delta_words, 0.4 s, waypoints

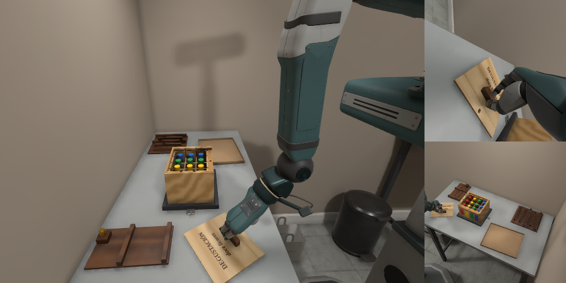R 45 430 370, -26 91 33, -79 0 -62, 3, tips 16 34 124, 16 59 125, 7 44 67. Base. Camera 1254, 0 42 91, 100 1 0

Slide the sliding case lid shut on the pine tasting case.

R right 1 up 10 near 1 tipaway 5 ccw 6 tipleft 4 close 3t500505498i501494498m500500500 B500500500
